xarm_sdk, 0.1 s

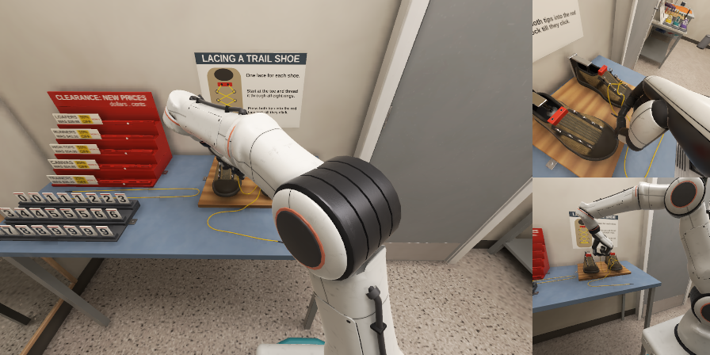R 619 271 143, 33 19 -92, 13 -98 -16, 0, tips 24 57 155, 26 75 157, 9 64 90, -14 60 80, -31 59 72. Base. Camera 27 159 587, 78 1 -63, 2 -100 0
arm.set_servo_cartesian([619.4, 271.4, 143.3, -170.4, -20.6, 4.1])
arm.set_gripper_position(0)
arm.move_thumb(24.3, 57.4, 154.8)
arm.move_index(26.4, 74.8, 156.7)
arm.move_middle(9.4, 64.0, 89.6)
arm.move_ring(-14.5, 59.9, 79.8)
arm.move_little(-31.0, 58.8, 72.3)
base.move(0.0, 0.0, 0.0)

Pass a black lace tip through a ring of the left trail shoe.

arm.set_servo_cartesian([650.9, 260.9, 147.4, -158.2, -18.5, -21.1])
arm.move_thumb(27.3, 77.1, 143.2)
arm.move_index(30.8, 56.4, 144.7)
arm.move_middle(9.3, 63.4, 89.9)
arm.move_ring(-14.7, 59.6, 79.8)
arm.move_little(-30.2, 58.5, 72.6)
